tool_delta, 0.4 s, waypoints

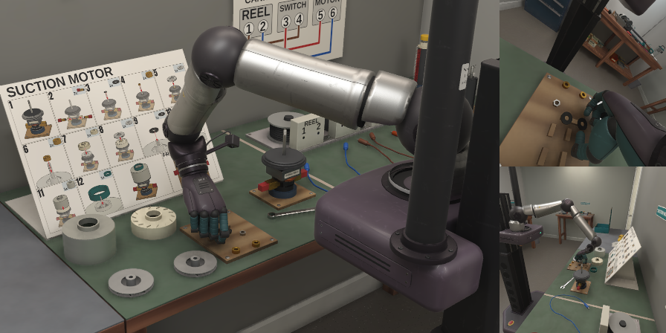R -60 799 1346, 0 100 0, 45 0 -89, 18, tips 17 24 106, 17 70 107, 6 44 74, -10 41 66, -21 39 59. Base. Camera 808, 1 43 90, 100 -2 0

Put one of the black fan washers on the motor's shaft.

R500500500500500500491t501505500i501491500m500500500r500500500l500500500 B500500500
